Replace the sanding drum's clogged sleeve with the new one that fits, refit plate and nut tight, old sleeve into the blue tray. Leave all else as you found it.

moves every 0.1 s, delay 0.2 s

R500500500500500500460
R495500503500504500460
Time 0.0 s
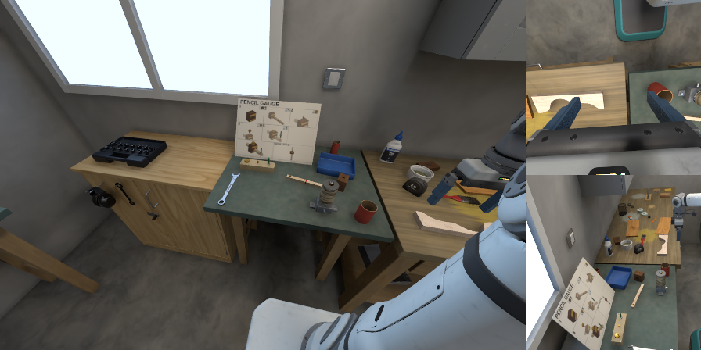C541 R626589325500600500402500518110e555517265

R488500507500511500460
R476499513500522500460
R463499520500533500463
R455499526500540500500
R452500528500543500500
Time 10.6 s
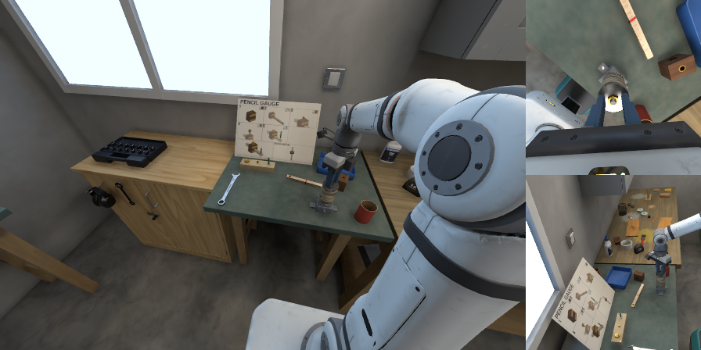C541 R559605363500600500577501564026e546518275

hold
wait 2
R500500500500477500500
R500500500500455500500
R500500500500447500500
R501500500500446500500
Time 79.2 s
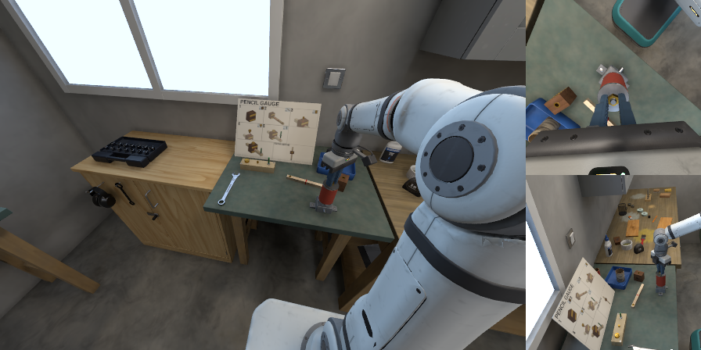C541 R559605363500600500406500466016e546518274

R500500500500556500500
R500500500500556500500
R500500500500556499500
R500500500500556499500
R500500500500556500500
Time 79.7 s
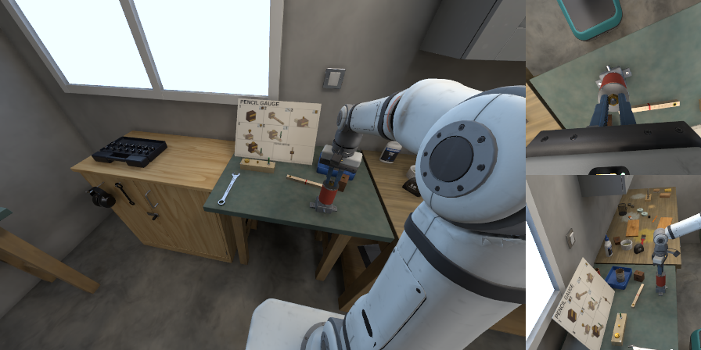C541 R559605363500600500423500564016e546518275

R500500500500556500500
R500500500500556500500
R500500500500556500500
R500500500500556499500
R500500500500556499500
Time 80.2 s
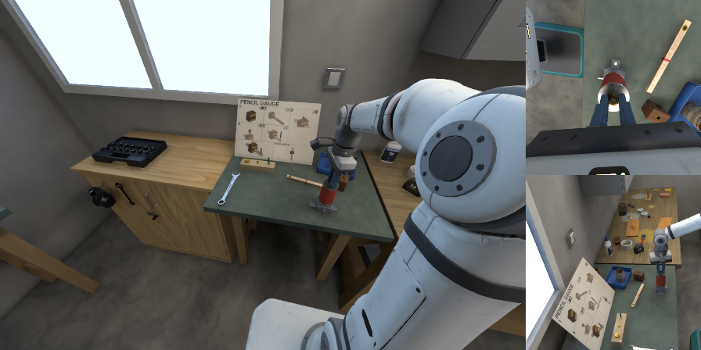C541 R559605363500600500517500599016e546518275

R500500500500556499500
R500500500501556500500
R500500500501556499500
R500500500500553499510
R500500500500533500500
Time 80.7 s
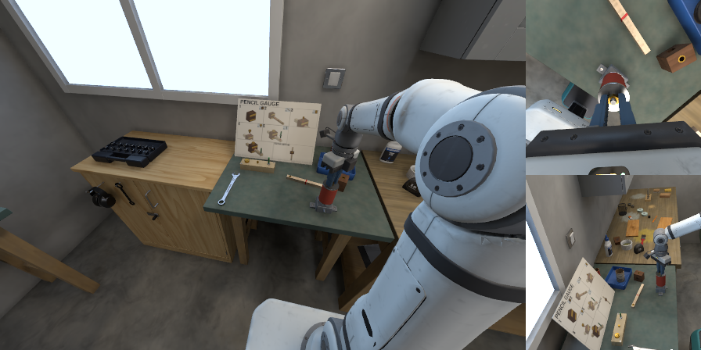C541 R559605363500600500590500544016e546518275

R500500500500512500500
R500499500
hold
hold
R500500500
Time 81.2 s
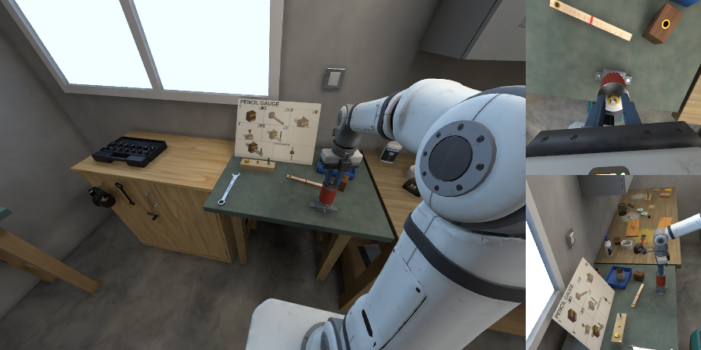C541 R559605363500600500600500505026e546518275

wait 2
R500500500500477500500
R500500500500453500500
R500500500500444500500
R500500500500444500500
R500500500500444501500
R500500500500444501500
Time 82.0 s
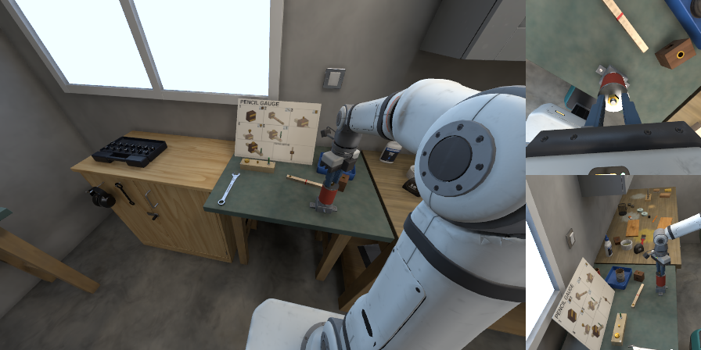C541 R559605363500600500582500557026e546518275

R500500500500444500500
R500499499500444500500
R500499499500444500500
R500500500500444500500
R500500500499444500500
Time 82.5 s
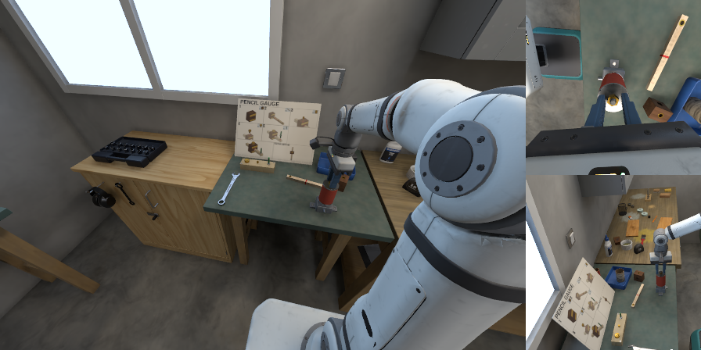C541 R559605363500600500482500598026e546518274

R500500500499444500500
R500500500500444501500
R500500500500444501500
R500500500500444500500
R500500500500444500500
